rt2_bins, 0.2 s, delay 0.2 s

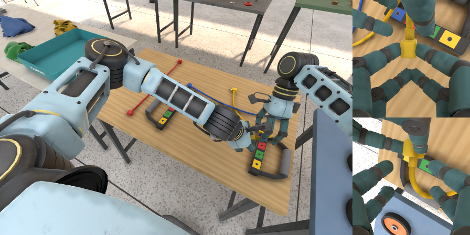R 507 -73 141, -39 -10 -91, 86 31 -40, 39, tips 19 -28 131, 19 27 131, -19 32 130, -19 -30 131. L 477 -27 113, 51 -39 -77, -81 -52 -27, 10, tips 19 10 129, 19 -17 130, -19 -4 130, -19 4 130. Base. Camera 120 38 589, 53 31 -79, 51 -86 0

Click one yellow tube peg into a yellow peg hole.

0 131 129 136 128 128 128 162 128 128 128 128 128 128 128 127 128 128 128 128 128 128 128 128 128 128 255 128 128 129 128 128 128 128 128 128 128 128 128 128 128 128
